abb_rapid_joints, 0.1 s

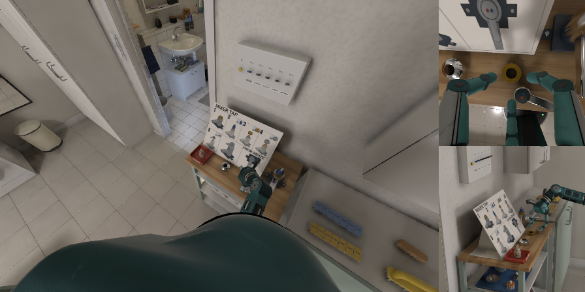R joints 6 -3 107 39 -65 114, 478 27 946, 33 2 -94, -60 -77 -23, 62, tips 0 -40 152, 34 20 152, -34 19 152. Torso joints 825. Base. Camera 98 29 1712, 55 23 -80, 39 -92 0
MoveAbsJ [6.4,-2.7,107.0,39.5,-65.3,113.9], vmax, fine, tool0;
g_MoveTo 62.0;
Set_thumb [0.0,-39.7,152.5];
Set_index [34.0,19.6,152.3];
Set_middle [-33.7,19.5,152.1];
Set_torso [825.0];
Set_base [0.0,0.0,0.0];

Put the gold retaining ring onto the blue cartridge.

MoveAbsJ [4.5,1.2,103.0,33.6,-65.4,124.8], vmax, fine, tool0;
g_MoveTo 64.0;
Set_thumb [0.0,-40.7,152.8];
Set_index [34.8,20.5,152.6];
Set_middle [-34.5,20.3,152.4];
Set_base [0.1,0.0,0.0];
